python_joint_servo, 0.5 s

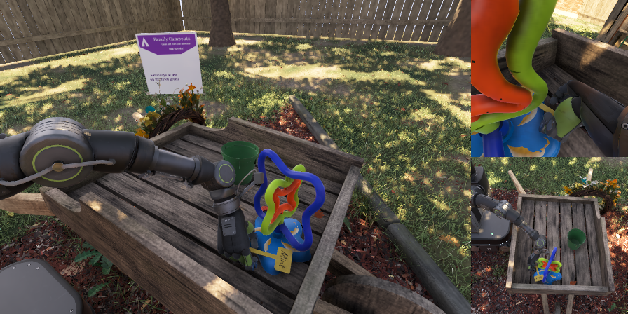R joints 105 27 -9 49 139 61 -20, 484 -523 413, 32 -35 -88, -89 -42 -16, 12, tips 19 31 97, 21 69 97, 6 50 71, -12 46 63, -26 44 58. Torso joints 342. Camera 171 -689 939, 69 46 -56, 54 -84 -3
arm.servo_j([1.829, 0.468, -0.158, 0.859, 2.433, 1.067, -0.343])
arm.gripper.move(0.012)
arm.move_thumb(0.019, 0.031, 0.097)
arm.move_index(0.021, 0.069, 0.097)
arm.move_middle(0.006, 0.050, 0.071)
arm.move_ring(-0.012, 0.046, 0.063)
arm.move_little(-0.026, 0.044, 0.058)
torso.move(0.342)

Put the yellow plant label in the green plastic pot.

arm.servo_j([1.886, 0.474, -0.184, 0.956, 2.409, 1.027, -0.316])
arm.gripper.move(0.004)
arm.move_thumb(0.019, 0.035, 0.097)
arm.move_index(0.022, 0.061, 0.096)
arm.move_middle(0.006, 0.051, 0.071)
arm.move_ring(-0.012, 0.046, 0.064)
